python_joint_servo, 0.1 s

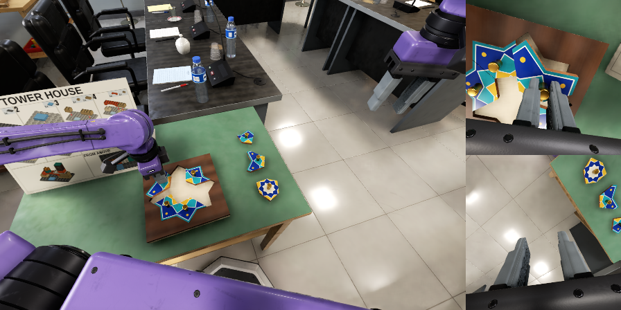R joints 169 17 15 90 12 -100 45, 480 -246 331, 0 0 -100, 0 100 0, 40. L joints 159 70 19 137 -54 -89 21, 357 280 78, 0 0 -100, 84 54 0, 15. Torso joints 627. Base. Camera 122 13 573, 58 10 -81, 18 -98 0
right.servo_j([2.943, 0.293, 0.266, 1.571, 0.211, -1.751, 0.794])
right.gripper.move(0.040)
left.servo_j([2.775, 1.228, 0.323, 2.384, -0.938, -1.546, 0.362])
left.gripper.move(0.015)
torso.move(0.627)
base.move(0.000, 0.000, 0.000)

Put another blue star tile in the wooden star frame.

right.servo_j([2.944, 0.293, 0.265, 1.572, 0.210, -1.751, 0.793])
left.servo_j([2.707, 1.273, 0.334, 2.396, -1.009, -1.545, 0.354])
left.gripper.move(0.000)
